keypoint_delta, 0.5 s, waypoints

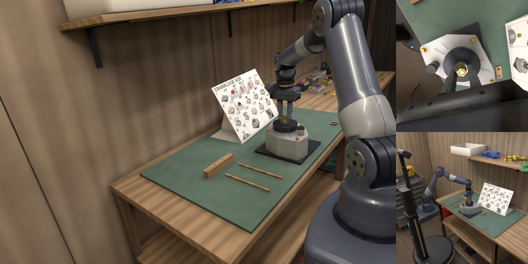R 312 412 1009, 0 100 0, -70 0 72, 28. Base. Camera 581, -5 40 92, 99 13 0

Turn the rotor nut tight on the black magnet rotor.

R500500500472501506530501495 B500500500
